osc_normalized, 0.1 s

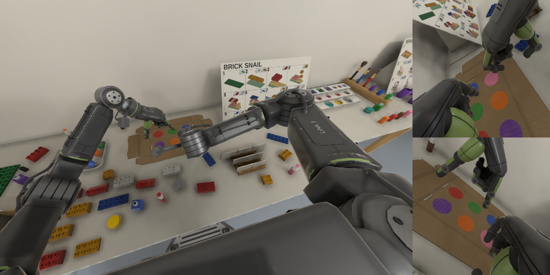R 434 -24 40, 9 1 -100, 99 6 9, 29, tips 16 17 107, 16 77 108, 6 44 74, -10 40 66, -22 39 60. L 525 71 67, -1 2 -100, -18 98 3, 72, tips 15 12 123, 16 -105 124, 6 -43 75, -10 -40 67, -21 -39 60. Base. Head -15 51. Camera 96 -20 519, 60 -16 -78, -26 -97 0

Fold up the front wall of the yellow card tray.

[0.000, 0.002, -0.019, 0.000, 0.000, 0.000, 0.39, 0.000, 0.000, 0.000, 0.000, 0.000, 0.000, 0.000, 0.000, 0.000, 0.000, 0.000, 0.000, 0.000, 0.000, 0.000, 0.000, -0.004, -0.052, 0.000, 0.001, -0.073, -0.49, 0.000, 0.000, 0.000, 0.000, 0.000, 0.000, 0.000, 0.000, 0.000, 0.000, 0.000, 0.000, 0.000, 0.000, 0.000, 0.000, 0.000, 0.000, 0.000, 0.000]
